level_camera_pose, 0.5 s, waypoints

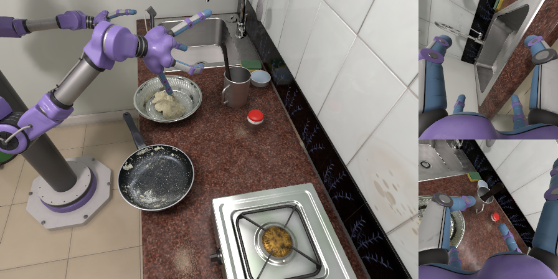R -51 522 758, 71 50 50, 53 7 -84, 85, tips 0 -52 179, 146 0 157, 0 52 179, -146 0 158. L -383 729 1293, 98 20 9, 3 32 -95, 195, tips 0 110 179, 110 0 179, 0 -110 179, -110 0 179. Camera 1634, 1 78 62, 100 -2 0
R487630439571550550553507416085t500500500i500500500m500500500r500500500 L404682573598520509503532405195t500500500i500500500m500500500r500500500

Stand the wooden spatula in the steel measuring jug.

done
